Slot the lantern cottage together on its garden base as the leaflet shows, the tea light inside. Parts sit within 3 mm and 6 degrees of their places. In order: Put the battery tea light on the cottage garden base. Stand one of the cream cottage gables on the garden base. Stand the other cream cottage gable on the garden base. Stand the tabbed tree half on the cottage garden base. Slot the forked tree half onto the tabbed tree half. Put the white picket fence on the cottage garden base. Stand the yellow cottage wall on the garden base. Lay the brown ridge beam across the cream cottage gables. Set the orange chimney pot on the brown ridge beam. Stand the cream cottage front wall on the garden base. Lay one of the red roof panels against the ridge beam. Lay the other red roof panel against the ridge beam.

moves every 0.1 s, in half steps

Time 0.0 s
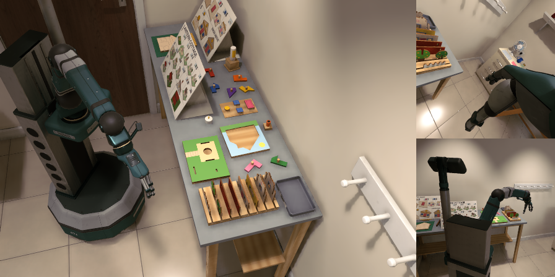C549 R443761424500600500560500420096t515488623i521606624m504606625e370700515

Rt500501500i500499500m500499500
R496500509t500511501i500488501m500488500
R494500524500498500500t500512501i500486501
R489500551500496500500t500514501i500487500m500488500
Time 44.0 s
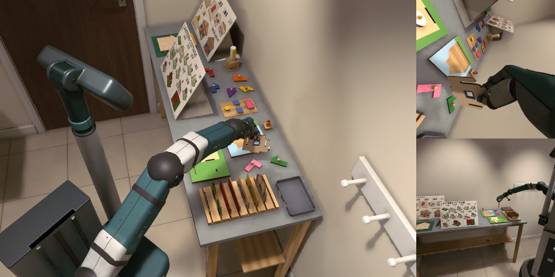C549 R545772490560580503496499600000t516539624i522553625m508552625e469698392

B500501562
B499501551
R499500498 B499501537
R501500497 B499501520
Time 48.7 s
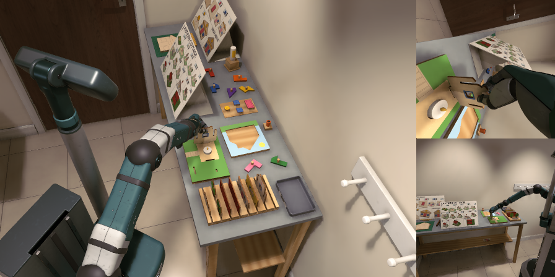C549 R497794514557579523470494595000t516539624i522553625m508553625e453703406

hold
hold
hold
R499500498
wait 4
R500502500
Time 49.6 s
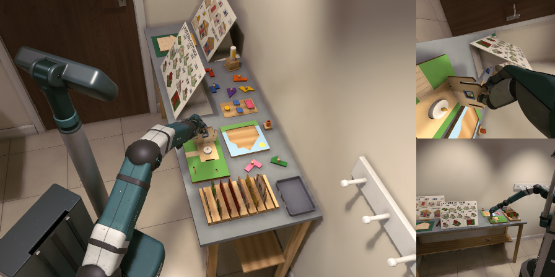C549 R497794514557579523470493595000t516539624i522553625m508553625e453703407

R500506500
R500508500499498498500
R500508500
R500506500
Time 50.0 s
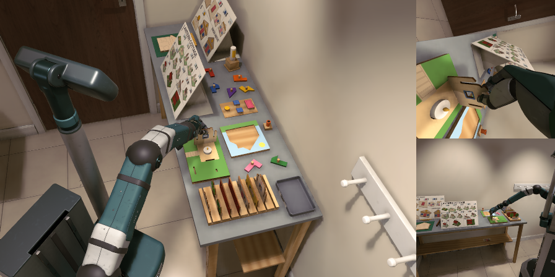C549 R497796514557579523470494595000t516539624i522553625m508553625e454704407

hold
hold
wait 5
Rt502517493i498489495m498493496
Rt499500500i500499500m500499500
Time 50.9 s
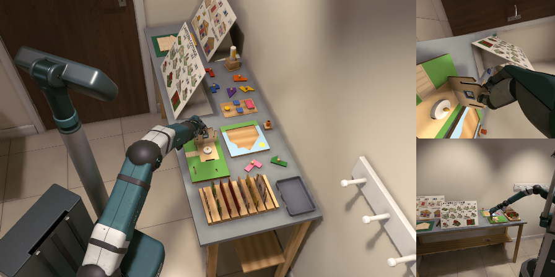C549 R497796514557579523470494595000t516538624i521553625m508553625e454704407

Rt500498500i500502500m501502500
Rt500497500i501504500m501504500
Rt500494500i500508500m501509500
R500500500t500493500i500509500m498508500
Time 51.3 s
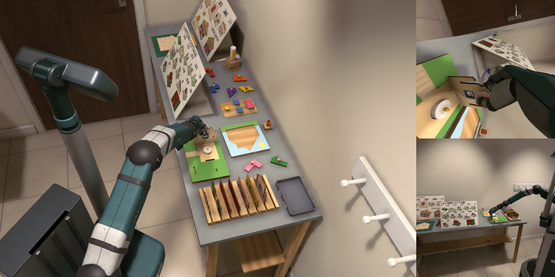C549 R497796514557579523470494595011t516533624i522559625m509560625e454704407

Rt499496500i499506500m497505500
hold
Rm498501500
Rm498500500
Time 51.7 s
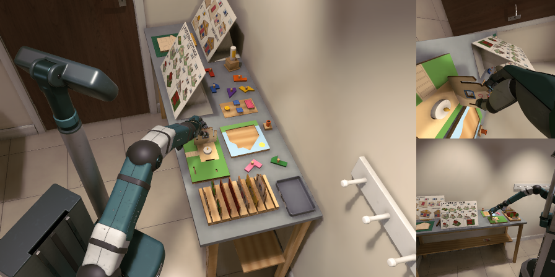C549 R497796514557579523470494595018t515530624i521563625m506563625e454704407

R500492500
R500478500m499500500
R504462498
R511450495500502500500
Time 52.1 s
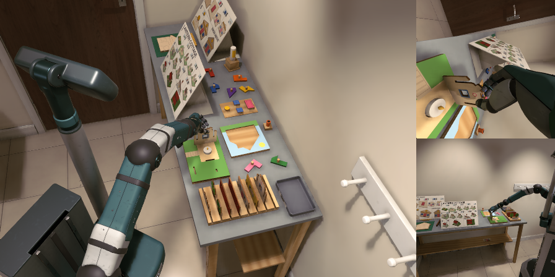C549 R497791514558578523470494595017t515530624i521563625m504563625e453702406

R531446491499504498500
R556452484499506498500
R578460479498510496500
R590468476498510496500
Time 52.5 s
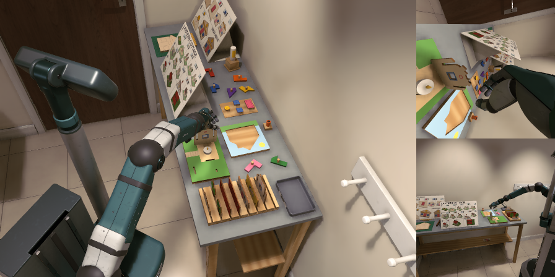C549 R510781511560578519475495597017t515530624i521563625m504563625e456698403

R587484475498510496500
R582506478498510496500
R568526481499508498500
R549534487501506497500
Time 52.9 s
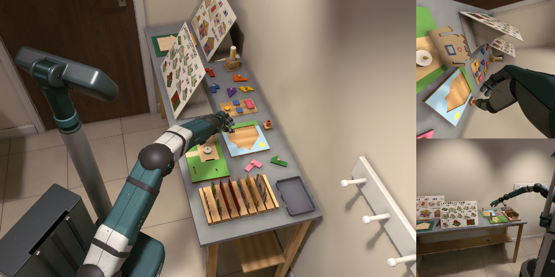C549 R525783507562577515481497598017t515530624i521563625m504563625e463701401

R531530491
R518522492499502498500
R511512495
hold
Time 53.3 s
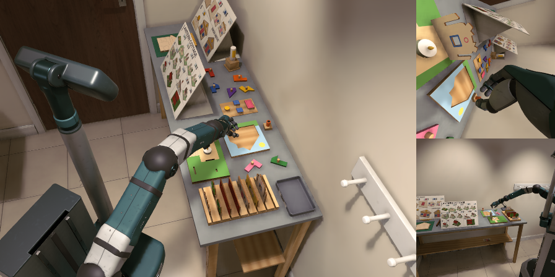C549 R529787506563576514482497598017t515530624i521563625m504563625e465705402

hold
hold
B500500496
B500500486
B500500470
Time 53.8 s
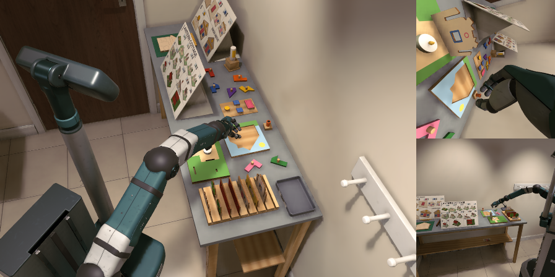C549 R533787503564576512484497599017t515530624i521563625m504563625e466705401

R503500497 B500500454
B500500441
B500500432
R500498500 B500500427
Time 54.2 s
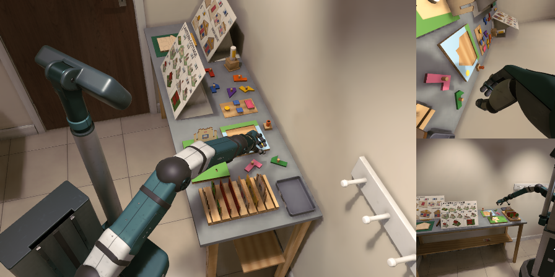C549 R559787479565576501502497600017t515530624i521563625m504563625e475705392

R502500499 B500500426
B500500429
B500500436
B500500446
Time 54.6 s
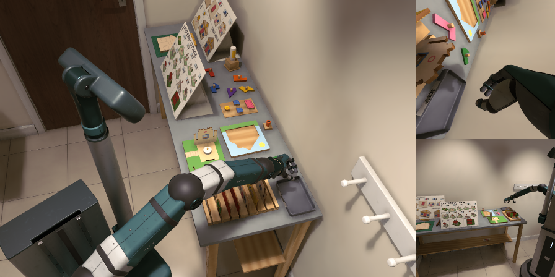C549 R584788448564576488521497598017t515530624i521563625m504563625e484705379

R499498501 B500500459
B500500475
R499498502 B500500490
R497500503 B497500497
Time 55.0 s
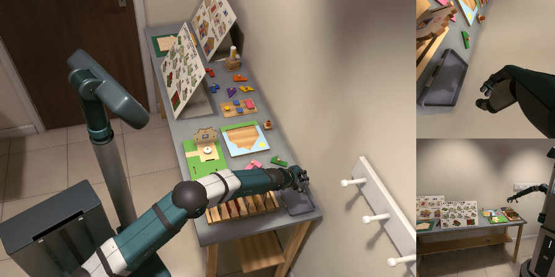C549 R590787438563576484528497596017t515530624i521563625m504563625e487705373

B491500496
B485500493
B479500489
B473500486
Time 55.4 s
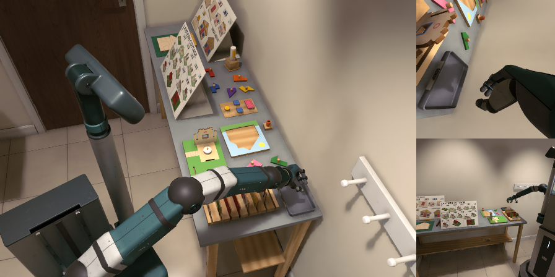C549 R588787439563576483530497595017t515530624i521563625m504563625e484705376

B468501482
B462501479
R500500497 B457501477
B452501476
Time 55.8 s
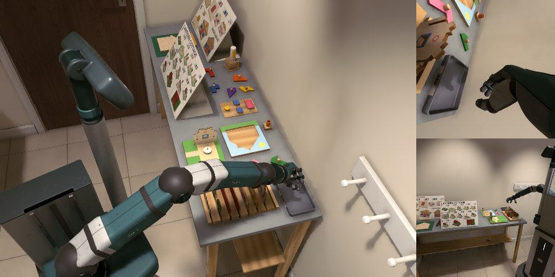C549 R584788441561576479536497593017t515530624i521563625m504563625e477705385

B448501472
R501498498 B444502468
B439502465
B436502465
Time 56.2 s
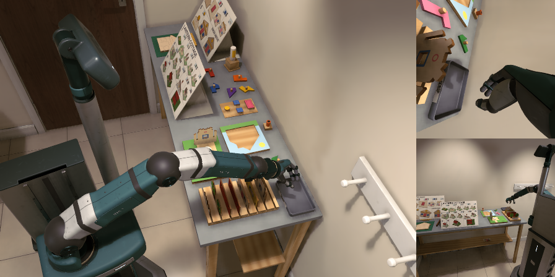C549 R580787444559576473545497589017t515530624i521563625m504563625e468705398

B433502464
B430503460
B428503459
B426503460
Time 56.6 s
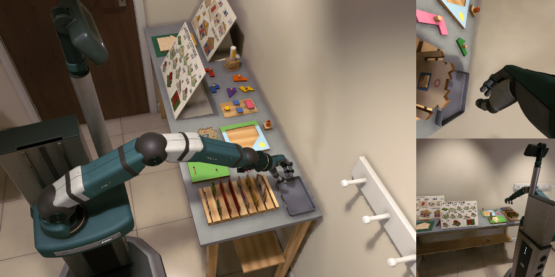C549 R574787449556576466555497584017t515530624i521563625m504563625e458705415

B423503459
B423503458
B423503457
B423503457
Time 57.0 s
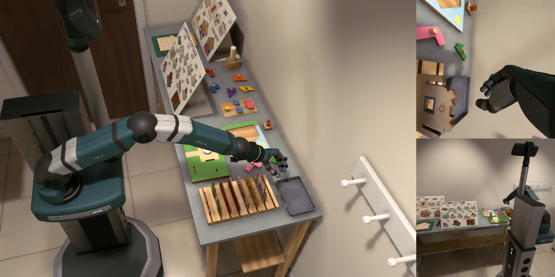C549 R569787455551576460565497576017t515530624i521563625m504563625e449705436

B423503457
B424503458
B425503458
B426503459
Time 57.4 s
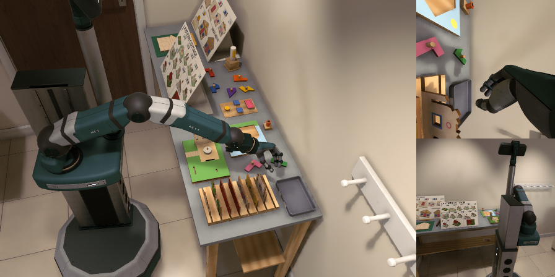C549 R564787461546576454574497568017t515530624i521563625m504563625e443705458

B429503461
B431503462
B435503464
B438502467
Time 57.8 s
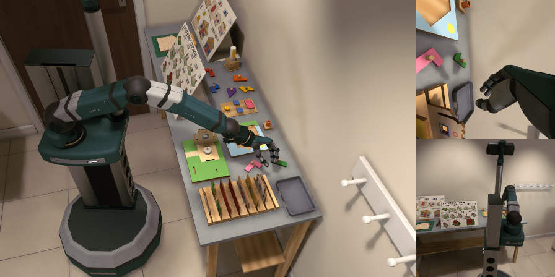C549 R561787467540576449581497559017t515530624i521563625m504563625e440705478

B441502469
B445502470
B450502472
B455501476
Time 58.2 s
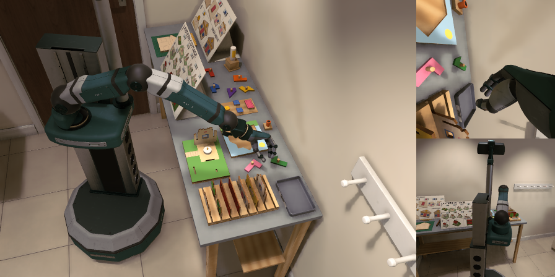C549 R559787473536576446586497552017t515530624i521563625m504563625e440705494

B460501479
B465501481
B471501484
R500500502 B476501488
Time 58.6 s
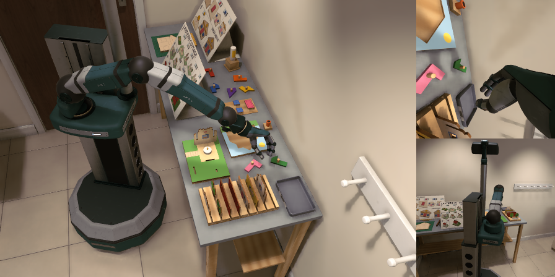C549 R558787476533576444588497547017t515530624i521563625m504563625e440705505

B482501492
B488501494
B494500497
hold
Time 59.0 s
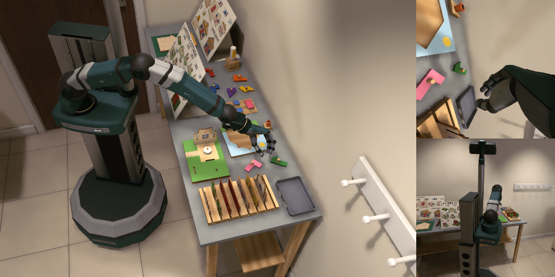C549 R558787479532576444589497546017t515530624i521563625m504563625e440705509

hold
hold
R496496486500502500500i500501500 B500500500
R494494468500504500500t501505499i500499500m500498500
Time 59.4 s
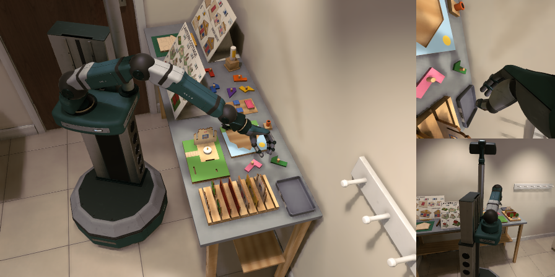C549 R558787477532576443589497545017t515530624i521564625m504563625e440705509

R492490445500508500500t500501500m500499500
R488488425498510502500t501505499i500498500m500498500
R484488411498512502500t500499501m500501500
R484490407498512500500t500503499m500499499
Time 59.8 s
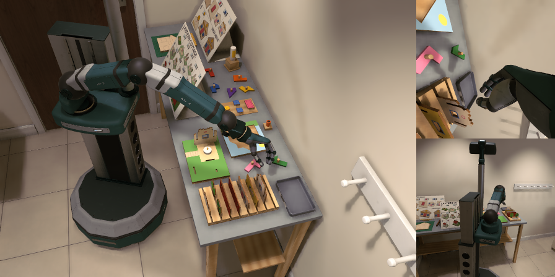C549 R555785462527576441592498539013t515533624i521562625m504562625e439706504

R485504421498510500500t500498501m500501500
R489512437498508500500
R493514456500506500500
R495510474t500499500
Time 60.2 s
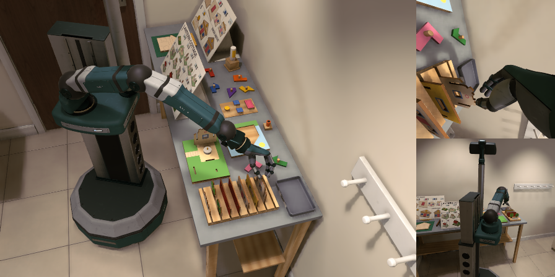C549 R553787450523576439594499534015t515532625i521562625m504562625e439709498

R496506486
R497502494500500500500
hold
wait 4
R500510502
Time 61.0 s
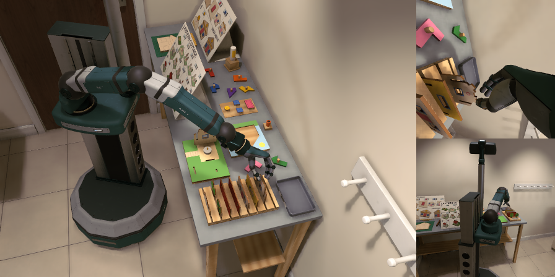C549 R553788449523576439594499534015t515532624i521562625m504562625e439710497

R500524502498498500500
R502534502
R500536502
R500528500
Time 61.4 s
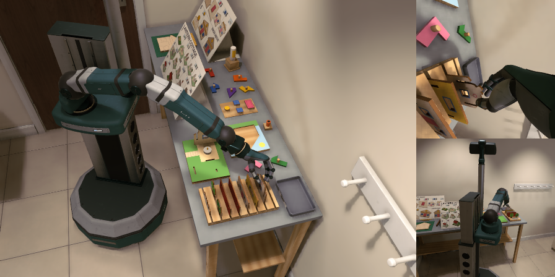C549 R553793449523575438594499534015t515532624i521562625m504562625e440713497

R498518500
R500506500
hold
hold
Rt500505500i500497501m500495500
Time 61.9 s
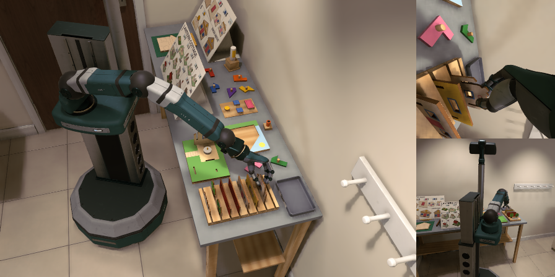C549 R553796449523575438594499534015t515532624i521562625m504562625e441715497

hold
Rt500505500i500495500m500495500
Rt500505500i500493500m500495500
Rt500505500i500494500m500495500
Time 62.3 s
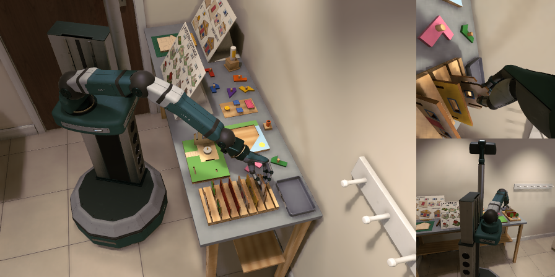C549 R553796449523575438594499534004t515537625i521556626m504556625e441715497

Rt500503500i500494500m500495500
Rt500508497i499494497m500498498
Rt502522491i499486493m500495496
Rt504533483i498479489m501491494
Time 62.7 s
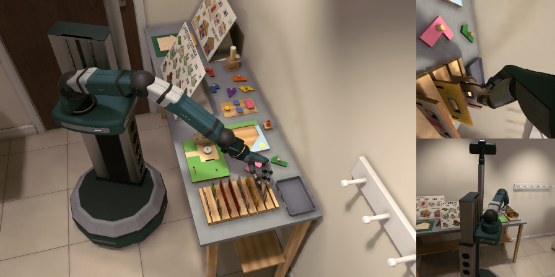C549 R553796449523575438594499534000t515539624i521554626m504554625e441715497

Rt505534481i498477488m501489494
R500492500i497476488
R500480500t504533482
R500466500
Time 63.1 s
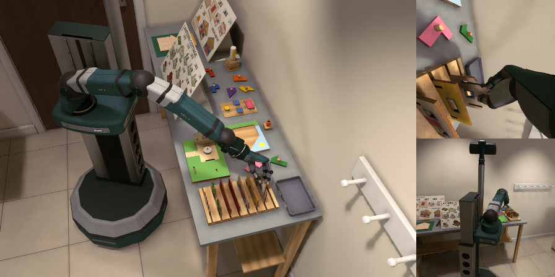C549 R553794449523575438594499534000t516540624i521554626m505554625e441714497

R498458500
R498444502
R500424502
R498426518500498500500
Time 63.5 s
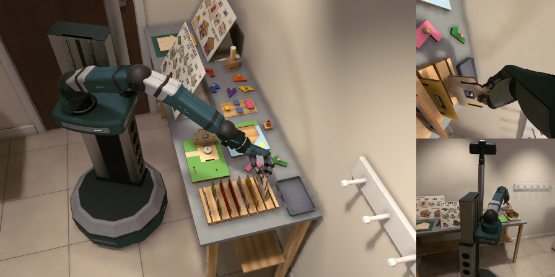C549 R553783449523575438594499534000t516540624i521554626m505554625e438708498

R495448545500494500500
R492480573500490500500
R488504588500488500500
R482518593500488500500
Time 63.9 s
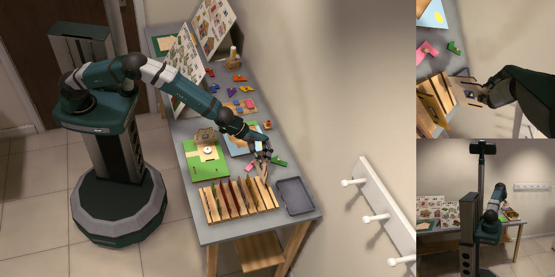C549 R552777463527575440592499540000t515540624i521554626m505554625e435699504

R478522591500488502500
R477520581500490502500
R477516567500492500500
R483510548500494500500
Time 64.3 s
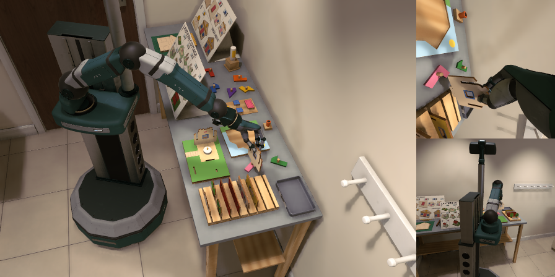C549 R547781479532575442588499547000t516540624i521554626m505554625e433693510

R489506531500496500500
R494504519
hold
hold
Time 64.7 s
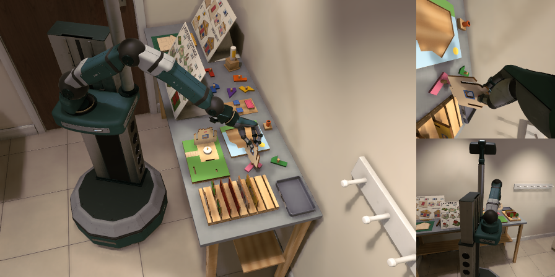C549 R546782484533575443587499549000t515540624i521554626m505554625e433692512

R500500500500500502500
hold
R500498500500500500500
hold
Rt506532483i498476487
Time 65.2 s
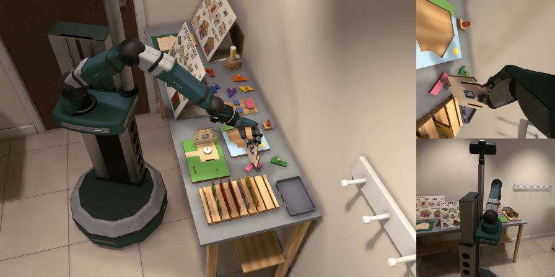C549 R546782484533575443587499549000t516540624i521554626m505554625e433692512

hold
hold
hold
hold
Rt505533483
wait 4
B501500501
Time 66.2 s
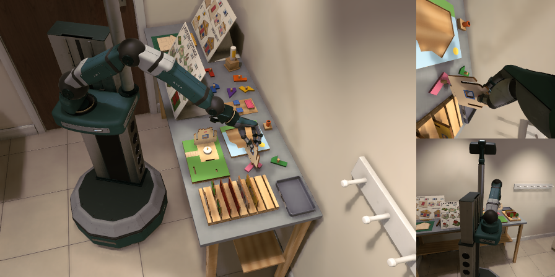C549 R546782484533575443587499549000t516540624i521554625m505554625e433692512

B505500503
R498500500 B510500505
B516500508
B521500511
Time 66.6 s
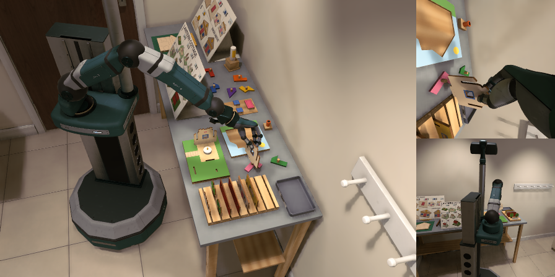C549 R546782482533575443587499550000t516540624i521554625m505554625e432692509

B527500514
B532500516
B537501519
B542501522
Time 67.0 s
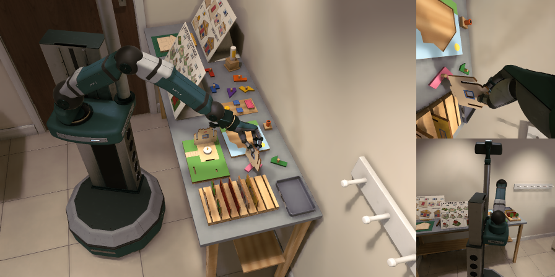C549 R546782478536575445584499554000t516540624i521554625m505554625e432691500

R500500504 B547501524
R500500500 B551501525
B555501528
B559502530
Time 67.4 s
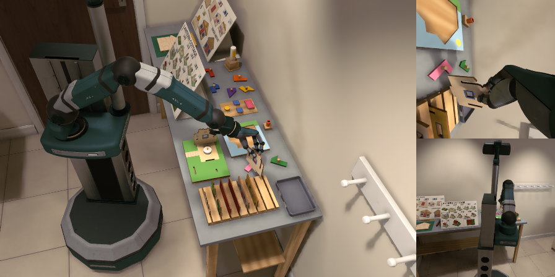C549 R548782471540575448580499560000t516540624i521554625m505554625e432692484

B562502533
B566502534
B568502534
B571502537
